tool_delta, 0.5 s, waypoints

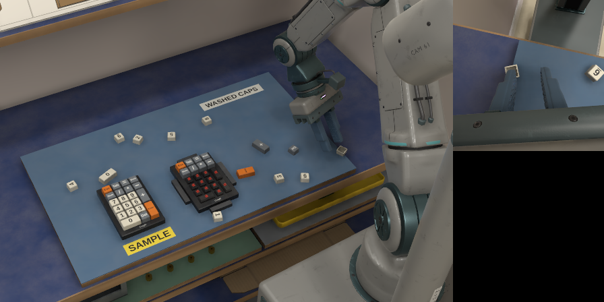R 253 1046 1053, 41 83 -37, -68 0 -73, 29. Camera 1104, 2 72 70, 100 -3 0

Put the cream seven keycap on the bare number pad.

R506477505508518490500
